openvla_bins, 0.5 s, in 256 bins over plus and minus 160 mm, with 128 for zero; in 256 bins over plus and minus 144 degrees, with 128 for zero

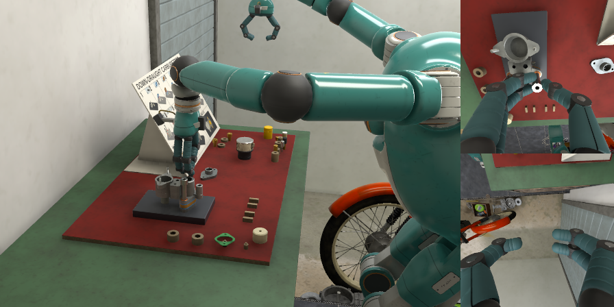R 106 -407 1779, -3 92 39, -98 -10 16, 42, tips 0 -30 129, 12 29 130, -12 29 130. L -100 33 1191, -1 92 39, 29 -37 88, 8, tips 0 14 145, 12 -9 145, -12 -13 146. Base. Camera 610, 2 -92 -39

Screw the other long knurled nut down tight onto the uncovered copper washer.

128 128 128 128 128 128 85 128 128 128 128 128 128 128 128 128 131 127 130 127 179 150 0 128 128 128 128 128 128 128 128 128 128 128 128
